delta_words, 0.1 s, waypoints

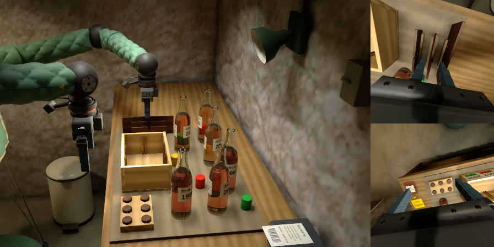R -245 503 844, 0 100 0, -14 0 99, 110. L -141 623 1386, -1 100 0, -13 0 99, 34. Camera 756, 1 43 90, 100 -3 0

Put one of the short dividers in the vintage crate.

R up 1 away 1 ccw 1 L right 4 down 49 away 2 tipaway 0
